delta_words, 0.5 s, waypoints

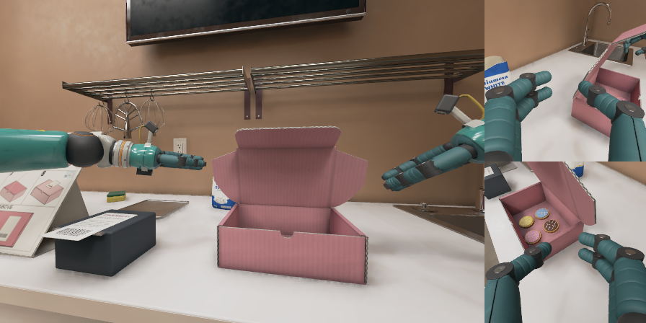R 270 42 310, -62 56 55, 67 2 74, 34, tips 0 -26 145, 12 25 146, -12 25 147. L -113 17 453, 92 14 36, 37 -1 -93, 34, tips 0 26 145, 12 -25 146, -12 -25 146. Base. Head 9 2. Camera 1107, 0 3 100, 100 0 0

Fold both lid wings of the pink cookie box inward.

R right 30 up 19 away 40 tipaway 16 ccw 7 tipleft 19 close 1t500500500i500500500m500500500 L right 1 down 2 near 13 cw 5 open 1t500500500m500500500 B500500500 E500500
